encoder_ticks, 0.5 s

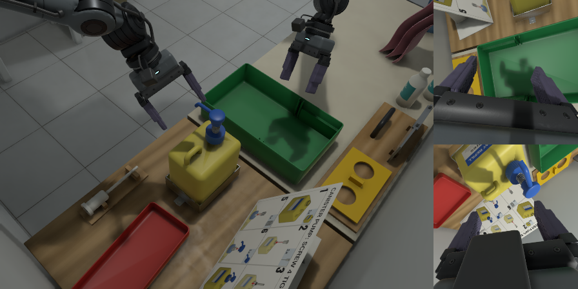R joints 87 63 -116 129 -34 -37 -30, 440 -199 295, 51 25 -82, 14 92 36, 94. L joints 76 48 -105 99 -33 -2 -152, 514 129 240, 23 -52 -82, -91 19 -38, 94. Torso joints 619. Base. Camera 849 -504 887, -40 42 -82, 65 75 7
3037,2763,727,3521,1665,1631,1712,94,2914,2590,850,3179,1675,2023,321,94,619,0,0,2048

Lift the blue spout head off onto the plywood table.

2998,2765,696,3546,1844,1588,1287,94,2914,2590,850,3180,1675,2023,321,94,619,0,0,2048
